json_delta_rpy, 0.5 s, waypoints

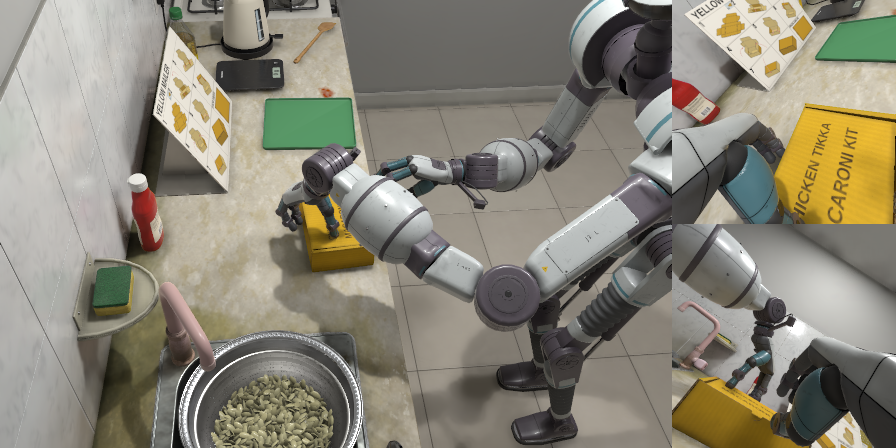R 602 -45 1008, 84 6 -54, 54 4 84, 24, tips 22 36 153, 30 80 154, 6 80 154. L 782 21 973, -23 6 -97, -78 58 23, 90, tips 21 -2 153, 30 -112 155, 6 -113 155. Base. Camera 842 1146 2112, -7 -70 -71, -100 9 1

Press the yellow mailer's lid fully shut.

{"right": {"position": {"x": 1.7, "y": 1.5, "z": 1.5}, "grip": 0.21, "thumb": {"thumb_x": -0.1, "thumb_y": -0.1, "thumb_z": 0.0}, "index": {"index_x": -0.1, "index_y": 0.3, "index_z": -0.1}, "middle": {"middle_x": 0.0, "middle_y": -0.2, "middle_z": 0.3}}, "left": {"position": {"x": 0.0, "y": 1.5, "z": -6.6}, "rotation": {"roll": -0.9, "pitch": -0.9, "yaw": 0.0}, "grip": 0.78, "thumb": {"thumb_x": 0.3, "thumb_y": -0.3, "thumb_z": 0.5}, "index": {"index_x": 0.0, "index_y": -3.0, "index_z": -1.0}, "middle": {"middle_x": 0.0, "middle_y": -2.0, "middle_z": 0.0}}}
